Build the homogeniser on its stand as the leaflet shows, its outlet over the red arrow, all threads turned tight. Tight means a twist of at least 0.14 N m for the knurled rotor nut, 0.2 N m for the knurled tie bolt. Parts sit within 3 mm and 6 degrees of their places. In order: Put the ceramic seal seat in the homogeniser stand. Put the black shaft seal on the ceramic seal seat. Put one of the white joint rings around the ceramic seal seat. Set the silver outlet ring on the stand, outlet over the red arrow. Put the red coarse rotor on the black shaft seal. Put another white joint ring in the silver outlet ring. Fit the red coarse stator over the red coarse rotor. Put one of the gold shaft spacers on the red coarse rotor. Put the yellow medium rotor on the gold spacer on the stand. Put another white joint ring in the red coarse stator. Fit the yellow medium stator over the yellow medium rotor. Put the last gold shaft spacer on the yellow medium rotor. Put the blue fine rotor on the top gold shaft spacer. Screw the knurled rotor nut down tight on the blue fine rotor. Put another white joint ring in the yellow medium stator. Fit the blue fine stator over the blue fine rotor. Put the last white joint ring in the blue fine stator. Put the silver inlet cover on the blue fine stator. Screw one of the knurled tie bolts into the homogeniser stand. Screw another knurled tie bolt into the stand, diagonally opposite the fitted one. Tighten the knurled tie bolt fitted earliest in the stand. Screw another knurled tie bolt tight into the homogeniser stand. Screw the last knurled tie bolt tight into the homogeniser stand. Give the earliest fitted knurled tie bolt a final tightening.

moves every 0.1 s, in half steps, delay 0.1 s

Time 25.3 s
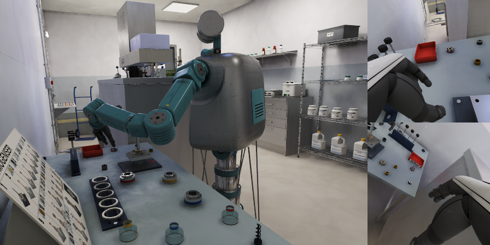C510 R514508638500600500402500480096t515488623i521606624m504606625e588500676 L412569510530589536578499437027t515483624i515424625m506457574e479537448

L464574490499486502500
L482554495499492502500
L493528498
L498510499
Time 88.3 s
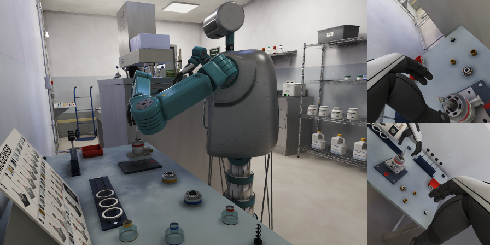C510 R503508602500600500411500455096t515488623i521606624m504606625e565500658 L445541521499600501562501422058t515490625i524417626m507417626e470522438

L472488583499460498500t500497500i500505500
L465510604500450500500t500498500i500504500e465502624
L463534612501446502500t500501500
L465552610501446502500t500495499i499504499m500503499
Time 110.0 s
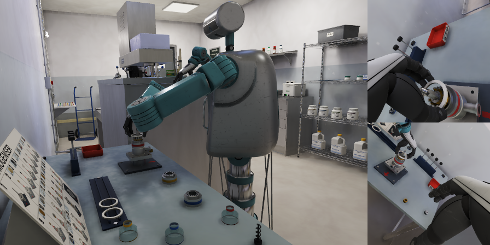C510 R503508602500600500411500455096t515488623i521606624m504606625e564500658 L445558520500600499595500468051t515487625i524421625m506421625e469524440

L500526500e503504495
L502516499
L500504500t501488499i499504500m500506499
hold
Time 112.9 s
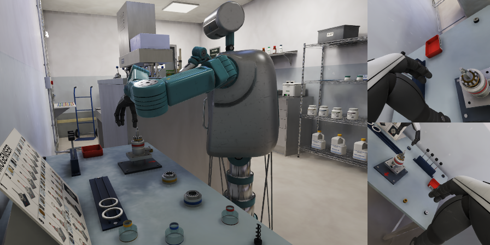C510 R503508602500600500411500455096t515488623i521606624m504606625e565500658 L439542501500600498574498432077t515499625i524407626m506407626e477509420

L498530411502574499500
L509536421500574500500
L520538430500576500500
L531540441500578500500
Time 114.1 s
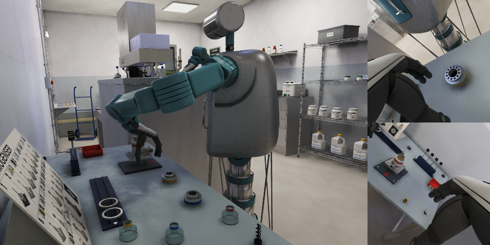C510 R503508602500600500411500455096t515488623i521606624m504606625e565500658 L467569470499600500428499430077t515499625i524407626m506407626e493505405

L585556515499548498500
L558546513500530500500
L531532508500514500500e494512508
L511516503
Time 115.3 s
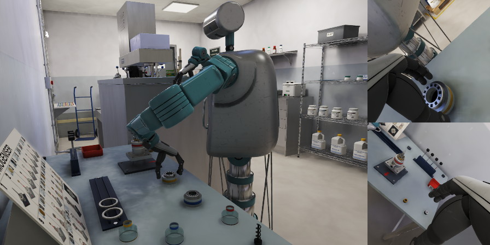C510 R503508602500600500411500455096t515488623i521606624m504606625e564500658 L483588474500600500410500456068t515496625i524412625m506412626e492515409

L500508500500500500500t500490500i500512500m500512500
Lt500491500i500512500m500511500
Lt500491500i500501500m500501500
L500500500t500495500i499502500m500502499
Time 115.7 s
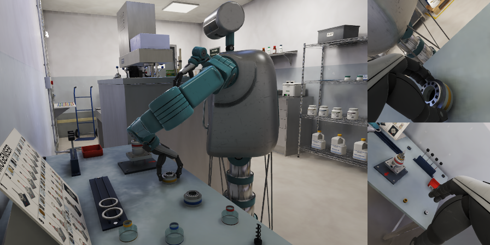C510 R503508602500600500411500455096t515488623i521606624m504606625e564500658 L484589474500600500410500456052t515489625i524422626m506422626e491516409

Lt501487498i499505499m500506498
Lt501482497i499510498m500510497
L501496502
L499470502t501479497i499512499m500512498
L497440505500498500500
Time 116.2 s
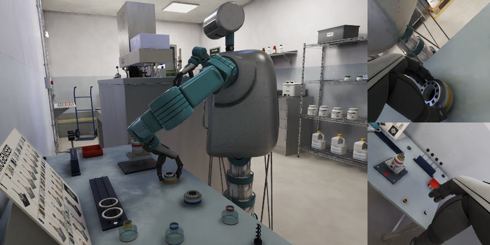C510 R503508602500600500411500455096t515488623i521606624m504606625e564500658 L484589474500600500410500456050t515487625i524422625m506422625e491515409

L488410516500496500500
L475390530500492500500i499511498m500511497
L461384544500488500500
L454392557500484500500
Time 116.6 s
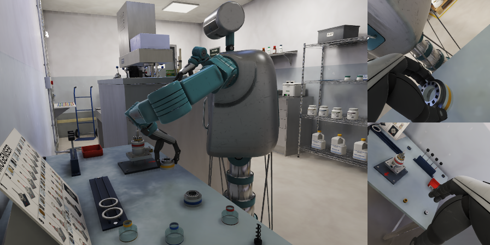C510 R503508602500600500411500455096t515488623i521606624m504606625e564500658 L481572477500600500412500453050t515487625i524423626m506423626e490511409

L446400567500482500500
L440408573500480500500e438504559
L435416579500480500500e434498569
L430424582500478500500e435494577
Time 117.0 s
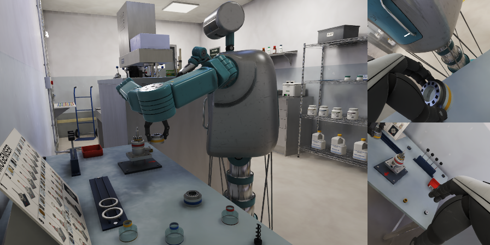C510 R503508602500600500411500455096t515488623i521606624m504606625e564500658 L470551490500600499418500442050t515488625i524423626m506423626e480512418

L427434587501476502500e438492582
L426446590501476502500e445490584
L430468584501478502500e457492581
L440490573501480502500e469494567
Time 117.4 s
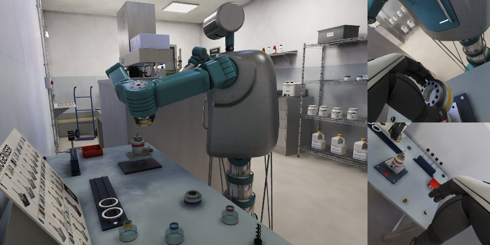C510 R503508602500600500411500455096t515488623i521606624m504606625e564500658 L455537508500600499429499430050t515488625i524423626m506423626e467510435

L458514549501486502500e485502542
L476528526502492501500
L490524509
L498510501501498502500
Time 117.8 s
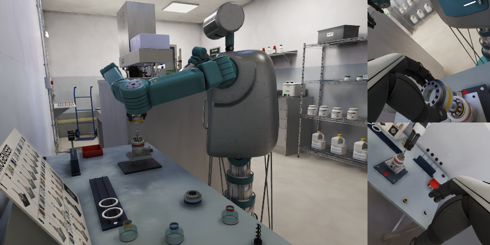C510 R503508602500600500411500455096t515488623i521606624m504606625e564500658 L446539520500600500437500422050t515488625i524423626m506423626e462511446

L500500500
hold
hold
L500522500
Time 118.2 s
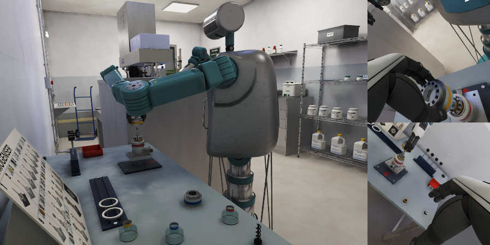C510 R503508602500600500411500455096t515488623i521606624m504606625e564500658 L446540520500600499437499422050t515488625i524423626m506423626e462511445

L500544500
L501560502502500499500
L501560502t502479496
L500550500
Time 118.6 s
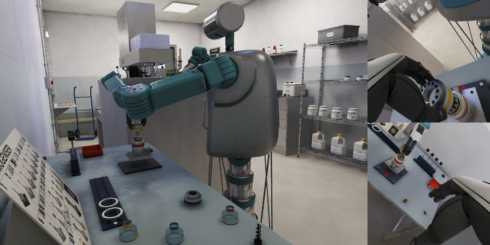C510 R503508602500600500411500455096t515488623i521606624m504606625e564500658 L445548520500600500437500422050t515488625i524423626m506423626e464515445

L500536500
L500528500
L500524500
L500514500
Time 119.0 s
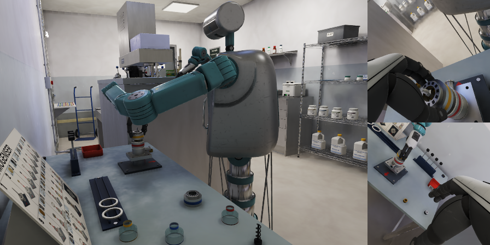C510 R503508602500600500411500455096t515488623i521606624m504606625e564500658 L445557520500600500437500422050t515488624i524423625m506423626e465519445

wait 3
L502500499t501484498i499508499m500508498
Lt500495500i500503500m500503500
Lt500501500i500499500m500499500
Lt500501500i500498500
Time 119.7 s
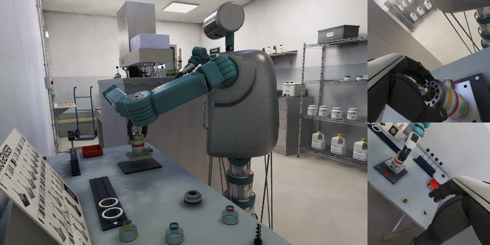C510 R503508602500600500411500455096t515488623i521606624m504606625e564500658 L446559520500600501437500422053t515490624i525422626m506422626e466519445

Lt500501500i500498500m500498500
Lt500501500i500498500m500497500
Lt500505500i500493500m500493500
Lt500509500i500489500m500489500
Lt500506500i499491500
Lt500502500
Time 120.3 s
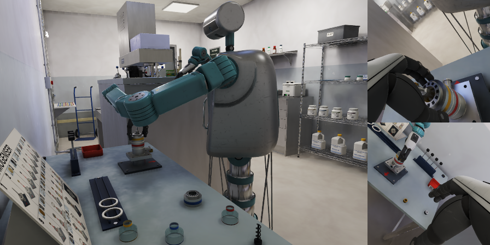C510 R503508602500600500411500455096t515488623i521606624m504606625e564500658 L446559520500600500437500422065t515495624i525415626m506415626e466519445

hold
hold
L501496502
L501474502
L500448500t500497500i500502500m500503500
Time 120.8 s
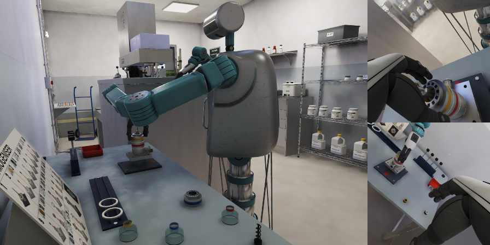C510 R503508602500600500411500455096t515488623i521606624m504606625e564500658 L446558520500600500437500422072t515497624i524410626m506410626e465519445

L500426500t500491500i500507500m500508500
L501416504500498500500t500488500i500511500m500512500e486460502
L503430518500490500500t500488500i500511500m500512500
L504450536500478500500t500499500i500500499m500501500
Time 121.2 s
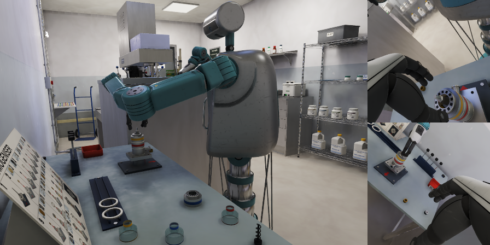C510 R503508602500600500411500455096t515488623i521606624m504606625e564500658 L446543521499600501438500421054t515488624i524419626m506419626e463512445

L505474563500464500500t500492499i500503499m500504498
L510492585500452500500t500498500i500504500m500503500
L511514603500440500500t500496500i500505500m500504500
L511532613500434500500t500498500i500501500m500501500
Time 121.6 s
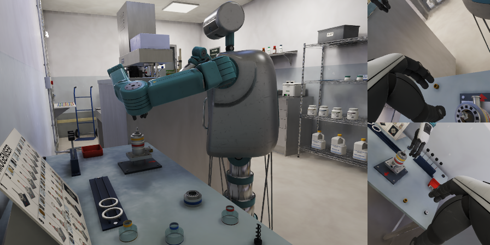C510 R503508602500600500411500455096t515488623i521606624m504606625e564500658 L447538535499600499463499407043t515482624i524423625m506424625e461512453

L513550613502434501500t501489499i500504500m500505499
L512562607502436501500t500498500i500501500m500502500
L511576599502440501500t500502500m500499500
L509588589502446501500
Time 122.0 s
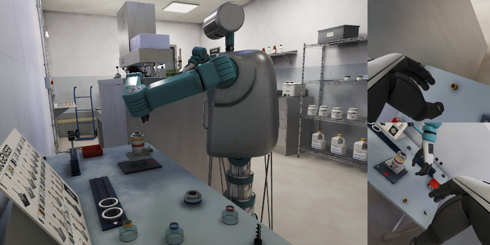C510 R503508602500600500411500455096t515488623i521606624m504606625e564500658 L449547555500600499503499400034t516476624i524426625m506428625e460515463

L507600577502456501500
L507608562501464502500
L506612544501472502500e531550543
L504608528501482502500
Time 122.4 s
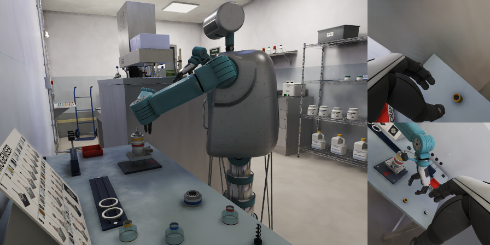C510 R503508602500600500411500455096t515488623i521606624m504606625e564500658 L451567571500600499536499407040t515481624i524426625m506425625e465525477

L502588514501490502500
L501564504
L500534500
hold
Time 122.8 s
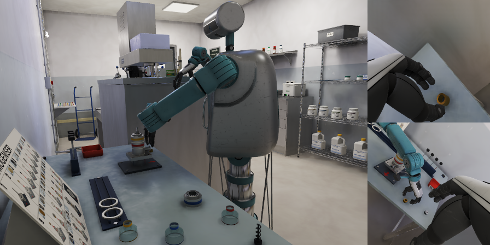C510 R503508602500600500411500455096t515488623i521606624m504606625e564500658 L452585575500600499544500410040t515481624i524426625m506425625e470534481

L500502500
hold
hold
L500512500t500496500i500504500m500504500
L498522501501500498500
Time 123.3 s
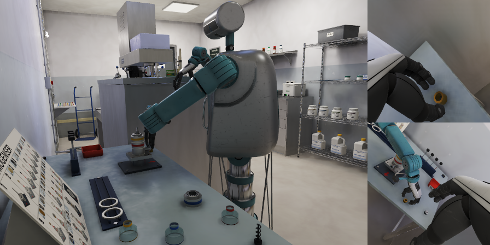C510 R503508602500600500411500455096t515488623i521606624m504606625e565500658 L452586575499600500544500410040t515481624i524426625m506425625e471534482

L498526501t500496500i500504500m500504500
L498520501t500494500i500506500m500506500
L500512500t500490500i500511500m500511500
Lt500490500i500511500m500511500
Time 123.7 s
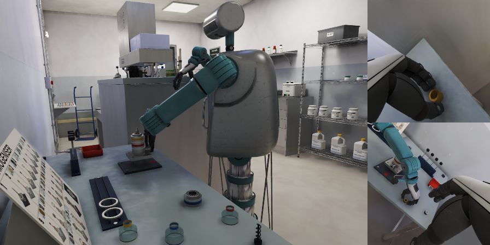C510 R503508602500600500411500455096t515488623i521606624m504606625e565500658 L451591576500600500544500410028t515475624i524432625m506431625e472536482

Lt500490500i500505500m500510500
Lt500502500i500499500m500505500
Lt500497499i499502499m500501499
Lt501493497i499505499m500502498
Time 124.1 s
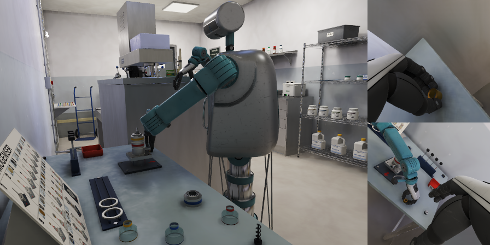C510 R503508602500600500411500455096t515488623i521606624m504606625e565500658 L451591576500600500544500410016t515470625i524438626m506440626e472536482

Lt500493498i500504499m500500499
L500496500m500502499
L499474496t500493498i499504499
L499448490t501492498m500503498
